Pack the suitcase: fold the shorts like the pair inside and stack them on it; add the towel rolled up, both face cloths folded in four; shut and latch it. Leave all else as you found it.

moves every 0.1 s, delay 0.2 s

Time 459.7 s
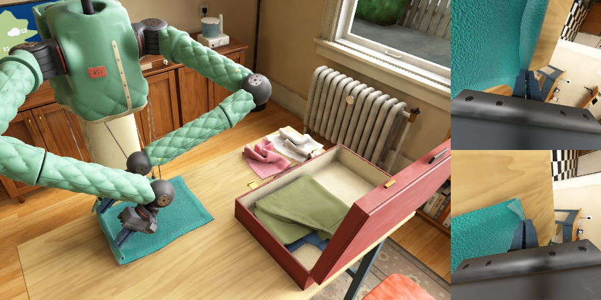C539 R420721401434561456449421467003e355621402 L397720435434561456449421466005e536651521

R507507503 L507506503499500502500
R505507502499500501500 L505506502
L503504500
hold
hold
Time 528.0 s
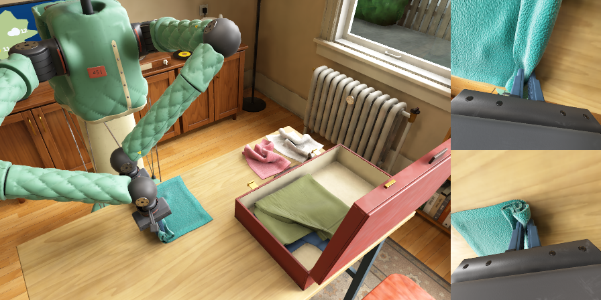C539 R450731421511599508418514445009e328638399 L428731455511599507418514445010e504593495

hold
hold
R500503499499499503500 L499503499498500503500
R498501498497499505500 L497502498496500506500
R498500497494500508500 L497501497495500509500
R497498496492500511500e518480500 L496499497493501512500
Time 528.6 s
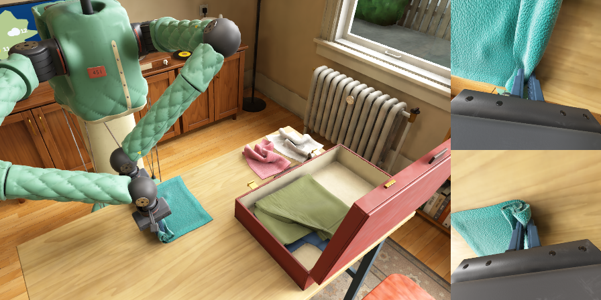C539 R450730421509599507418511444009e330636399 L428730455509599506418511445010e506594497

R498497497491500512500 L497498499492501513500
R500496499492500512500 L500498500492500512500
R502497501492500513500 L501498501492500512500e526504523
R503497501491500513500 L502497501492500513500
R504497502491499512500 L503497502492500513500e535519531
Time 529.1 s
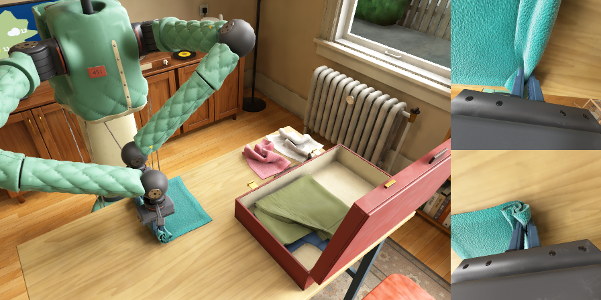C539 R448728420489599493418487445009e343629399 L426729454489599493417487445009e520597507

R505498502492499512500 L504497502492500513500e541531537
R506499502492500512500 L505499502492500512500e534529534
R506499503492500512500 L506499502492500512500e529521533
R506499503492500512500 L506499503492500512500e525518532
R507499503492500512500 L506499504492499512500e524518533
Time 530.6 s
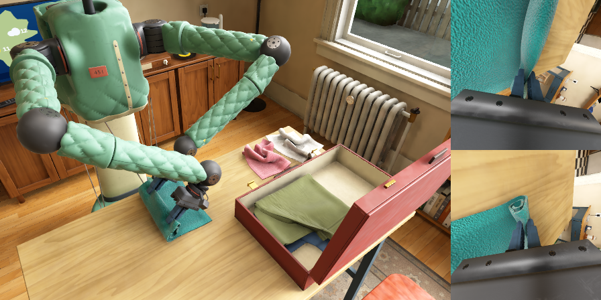C539 R458725426437565458447424463008e394624416 L436725461436564457446423464009e553621548

R509504505496500505500e524491516 L508505504497500506500e501494505
R508505505498500503500e519492513 L508505503498500503500e503497508
R508507504499500502500 L508506503499500502500e503496507
R507507504 L507506503e503500508
R506506503 L506506502e504500509
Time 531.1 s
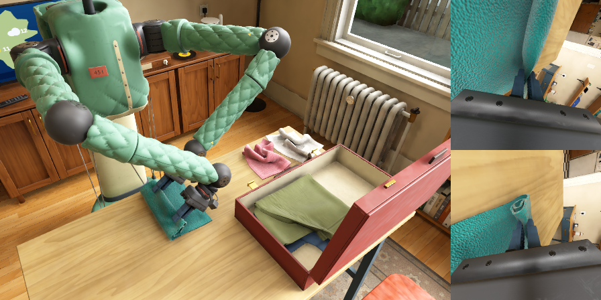C539 R463726429431556454454417469008e406622424 L440727464431555453454416469009e552615546

R504505502 L505506501500500501500e504503509
R502503500499500501500 Le504502508
L501502500
hold
hold
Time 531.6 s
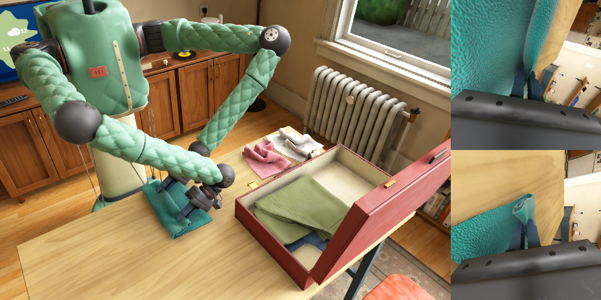C539 R465728431430554453455416469008e409624425 L442728465430554453455416470009e551614546

R499502498 L499501497
R497502496 L497501496
R495502495 L495502495
R493501494 L494501494
R493501494 L494500494499500500500
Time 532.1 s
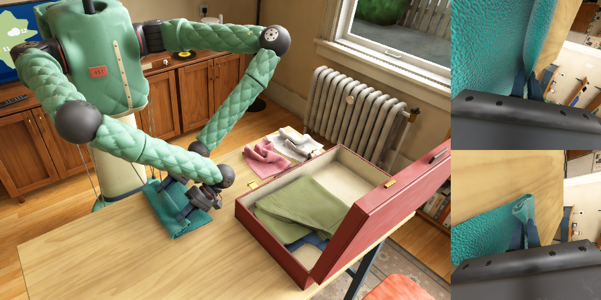C539 R464728430430554453455416469008e408624425 L441728464430554453455416470009e551615546

R493502493500500500500 L494501494
R493502494 L494501494
R493502494 L494501493
R494502495 L494501494
R495502496 L496501496
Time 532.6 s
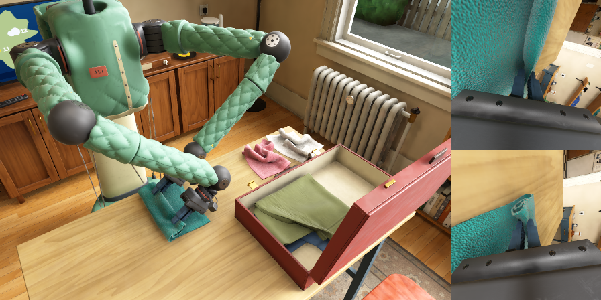C539 R461728428430555453455416469008e404622422 L437728462430554453455416470009e553622547

hold
L500502498
hold
R500502498
hold
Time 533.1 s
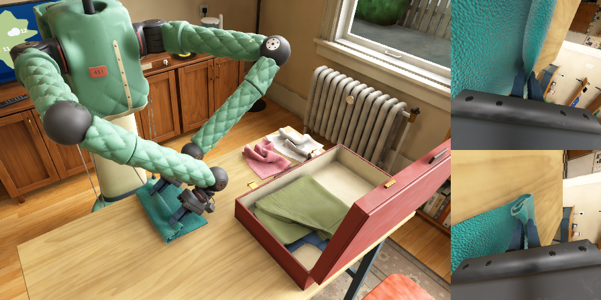C539 R459728427430555453455416469008e404622422 L436728461430554453455416470009e553624547

hold
hold
R499499498500500500526 L500499498501501500525
R498497498 L499497498
R496496497 L497495496
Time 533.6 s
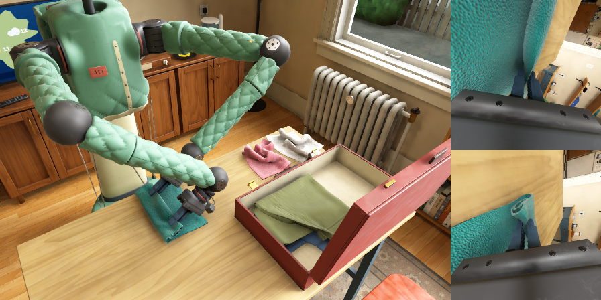C539 R459728426430555453455416469018e403622421 L436728461430554454455416470009e552621545

R497496497 L497496497
R498496497 L498495497500500500500
R499498498 L500498497
L502500498
R502501500 L503501500
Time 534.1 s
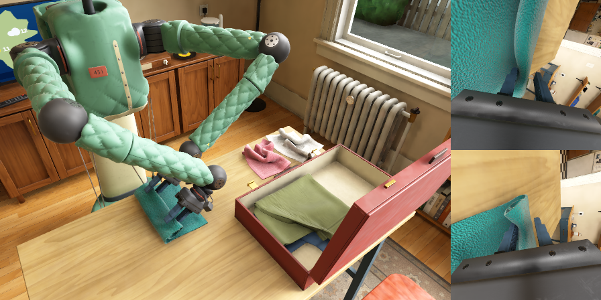C539 R457725426430555453455416469034e402620421 L434725460430555454454416470034e552620545

R505502503 L506501502
R509502505 L510501504
R512501507500500499500 L512501506501500499500
R513500507501500498500 L513500507502500498500
R512498507503500496500 L513499507503500495500
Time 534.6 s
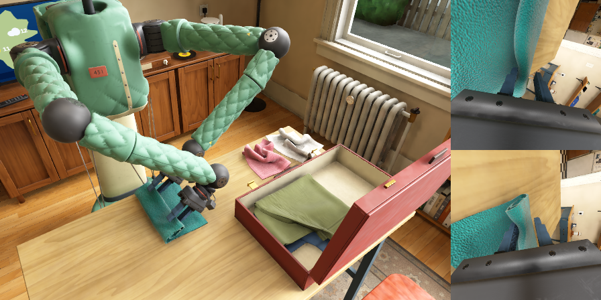C539 R461725428431555453454416469034e404620422 L438724462430555454454417470034e551613545

R511496506505500493500 L511496506505500493500
R508492504506500491500 L508492504507500491500
R504488501507500489500 L505487500508500489500
R500486499509500488500 L501485498508500487500
R497485497510500487503 L497484496509500487503e485465493
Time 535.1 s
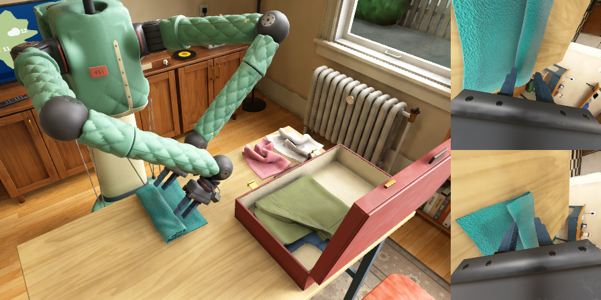C539 R466720431439568459444426463034e400617420 L443720466439568460443427462034e546596542

R494487495509500487500 L496487495509500487500e484471490
R492490493509500487505 L493490493509501487505e487483489
R492494493509500487500 L493493493510500487500e490492489
R492495493509500487500 L493493492509500487507e488492485
R491496493509500487500 L492495492508500487500e486493482
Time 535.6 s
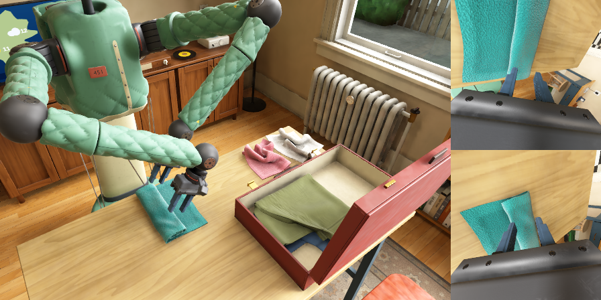C539 R463713429459586472428450452039e379612410 L440713464458587473428450452034e538585535

R491496493509500487504 L491496492509500487510e484495479
R491498493509500488500 L491498492509500487500e483498477
R492499493509500488503 L491498493509500488500e481497476
R492501493509500487500 L491500493509500487500e475491472
R491502493509500488500 L492501493508500487504e467484470
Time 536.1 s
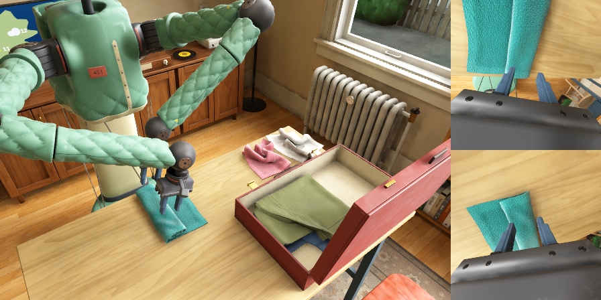C539 R458710426481597487419477446046e356614402 L435710460481597488419478446044e530585523

R492502493509500488500 L492502493508500487500e463482469
R492504494509500487504 L492503493509500488500e461484469
R493505494509500487500 L492504494509500488500
R493504493508500488500 L493504495508501488500
R497503496505500493500 L497503496505501492500
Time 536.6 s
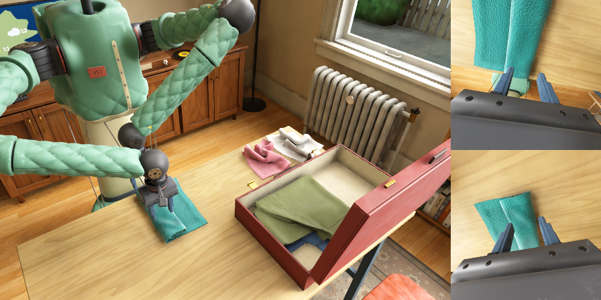C539 R453711423505600503417506444050e334622399 L430711457505600504417506444048e511579507

L501502498502500498503
hold
hold
hold
L499502499
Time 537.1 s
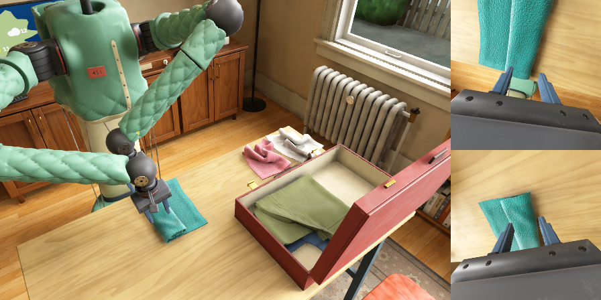C539 R452711422511599507418513444050e328625399 L429711456512599508417514445051e506579503

hold
hold
R502502500
hold
hold
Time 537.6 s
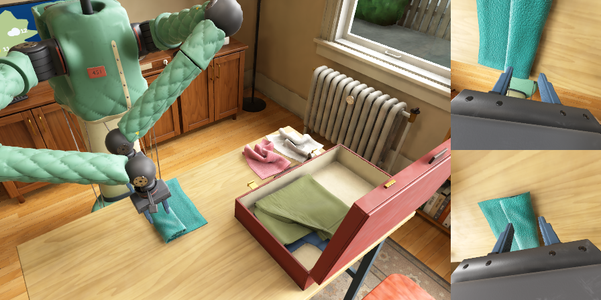C539 R452711422511599507418514445050e328625399 L429711456512599508417514446051e506579502

R502502500 L502501500
R502502501
L502502500
hold
hold
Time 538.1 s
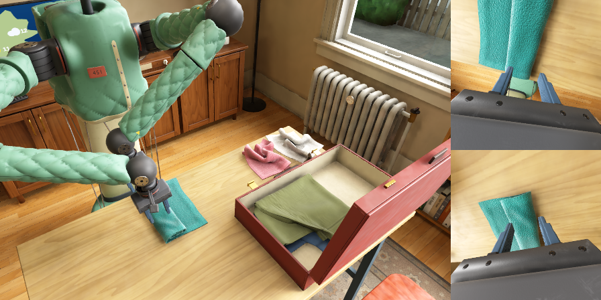C539 R452711422511599507418513445050e328625399 L429711456512599508417514445051e506579503

hold
R506503502500500501503 L505502503499500501503
R511504506498500503508e515491501 L510503506497500503507
R516506509497500505500 L516506509496500505500
R518508511496500507512 L518508511496500507506e523499520
R518510511495500507500 L518510511495500507500e526502521
